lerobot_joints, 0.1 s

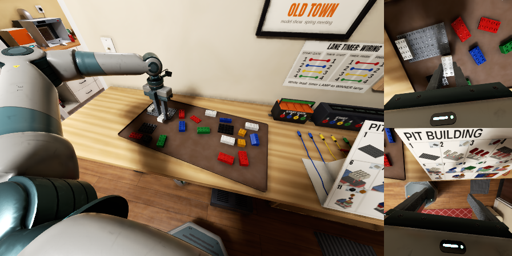R joints -6 118 23 118 -58 89 -144, 415 -437 253, 0 0 -100, 0 -100 0, 128. L joints 110 61 -112 110 98 -83 43, 549 380 58, -1 0 -100, -5 -100 1, 30. Torso joints 653. Base. Head 23 46. Camera 128 31 500, 64 27 -71, 39 -92 0
{"right_j1.pos": -5.8, "right_j2.pos": 118.4, "right_j3.pos": 22.9, "right_j4.pos": 118.5, "right_j5.pos": -57.7, "right_j6.pos": 89.4, "right_j7.pos": -144.4, "right_grip.pos": 100, "left_j1.pos": 109.7, "left_j2.pos": 61.3, "left_j3.pos": -111.6, "left_j4.pos": 109.7, "left_j5.pos": 97.8, "left_j6.pos": -83.0, "left_j7.pos": 43.5, "left_grip.pos": 24, "t1.pos": 652.6, "forward.pos": 0.0, "left.pos": 0.0, "turn_left.pos": 0.0, "pan.pos": 23.1, "tilt.pos": 45.5}

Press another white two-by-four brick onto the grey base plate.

{"right_j1.pos": -5.8, "right_j2.pos": 118.4, "right_j3.pos": 22.9, "right_j4.pos": 118.5, "right_j5.pos": -57.7, "right_j6.pos": 89.4, "right_j7.pos": -144.4, "right_grip.pos": 100, "left_j1.pos": 108.5, "left_j2.pos": 59.1, "left_j3.pos": -112.4, "left_j4.pos": 96.9, "left_j5.pos": 98.5, "left_j6.pos": -82.4, "left_j7.pos": 36.8, "left_grip.pos": 16, "t1.pos": 652.7, "forward.pos": 0.1, "left.pos": 0.0, "turn_left.pos": 0.0, "pan.pos": 23.0, "tilt.pos": 45.5}
